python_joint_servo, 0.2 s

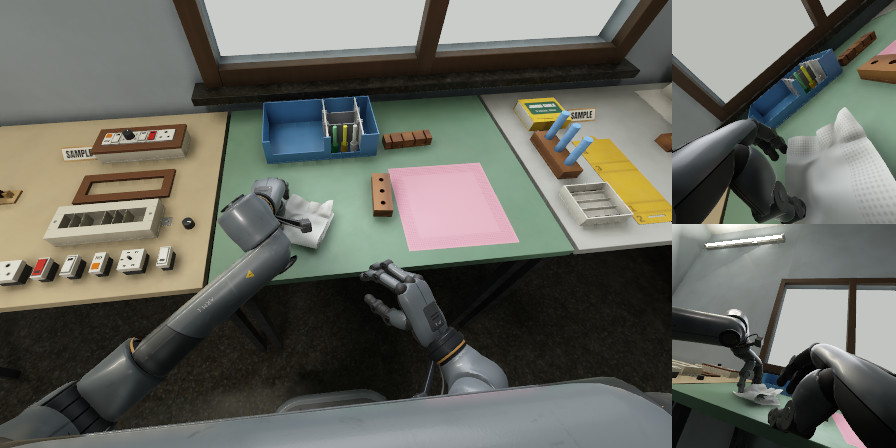R joints -40 51 -38 138 53 25 -21, 331 -91 839, 60 61 -51, 64 2 77, 30, tips 17 23 124, 26 70 125, 6 70 124, -13 40 67. L joints 12 27 -44 112 -11 -68 54, 548 80 806, 21 -1 -98, -98 5 -21, 64, tips 17 -7 124, 27 -87 125, 6 -87 124, -13 -40 66. Torso joints 619. Base. Camera 120 -7 1363, 56 -5 -82, -9 -100 0
right.servo_j([-0.704, 0.885, -0.670, 2.412, 0.917, 0.436, -0.359])
right.gripper.move(0.030)
right.move_thumb(0.017, 0.023, 0.124)
right.move_index(0.026, 0.070, 0.125)
right.move_middle(0.006, 0.070, 0.124)
right.move_ring(-0.013, 0.040, 0.067)
left.servo_j([0.204, 0.470, -0.767, 1.952, -0.184, -1.179, 0.941])
left.gripper.move(0.064)
left.move_thumb(0.017, -0.007, 0.124)
left.move_index(0.027, -0.087, 0.125)
left.move_middle(0.006, -0.087, 0.124)
left.move_ring(-0.013, -0.040, 0.066)
torso.move(0.619)
base.move(0.000, 0.000, 0.000)

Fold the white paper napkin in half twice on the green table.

right.servo_j([-0.703, 0.885, -0.668, 2.412, 0.918, 0.435, -0.358])
right.move_ring(-0.013, 0.040, 0.066)
left.servo_j([0.248, 0.552, -0.794, 1.969, -0.005, -1.038, 0.786])
left.move_thumb(0.018, -0.007, 0.124)
left.move_index(0.028, -0.087, 0.125)
